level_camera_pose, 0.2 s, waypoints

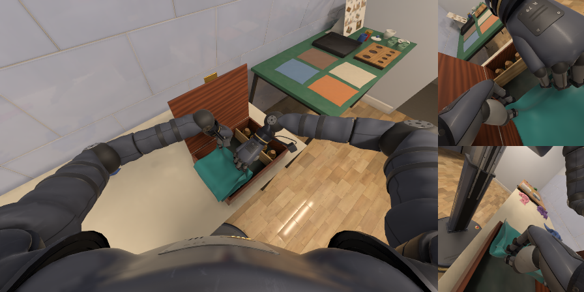R 103 587 268, -12 99 -10, -76 -15 -63, 0, tips 15 39 124, 22 50 126, 5 51 126, -13 47 121, -27 49 109. L 14 589 376, -12 99 -11, -76 -16 -62, 0, tips 15 -39 125, 23 -52 126, 5 -52 126, -12 -47 121, -28 -49 109. Base. Head 0 57. Camera 708, 0 84 54, 100 0 0
R526647317488599490424485437000t500500500i500500500m500500500r500500500l500500500 L504647344488599489424484438000t500500500i500500500m500500500r500500500l500500500 B500500500 E500500

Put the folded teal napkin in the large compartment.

R529652319486598488424482437000t505535482i497480491m500489494 L507652347485598488424481438000t504463480i495519491m500512494
